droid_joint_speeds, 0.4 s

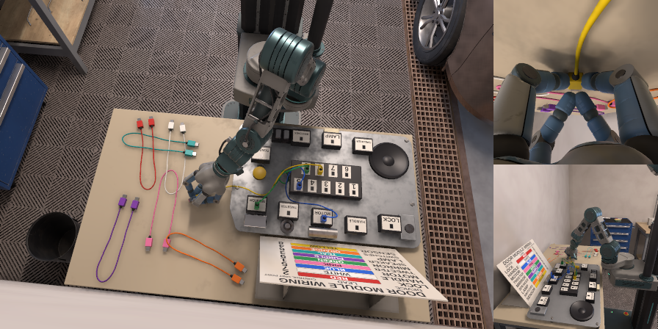R joints -41 67 25 128 19 -7 -17, 533 -181 25, 33 -52 -79, 90 -9 44, 13, tips 0 -22 155, 22 0 156, 0 9 150, -10 0 150. Torso joints 593. Base. Camera 830 6 1074, -38 -3 -93, -11 99 1

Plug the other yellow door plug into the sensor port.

[0.00, 0.07, -0.29, 0.07, -0.10, 0.15, 0.03, 1.00, 0.000, 0.000, 0.000, 0.000, 0.000, 0.000, 0.000, 0.000, 0.000, 0.000, 0.000, 0.000, 0.000, 0.000, 0.000, 0.000]
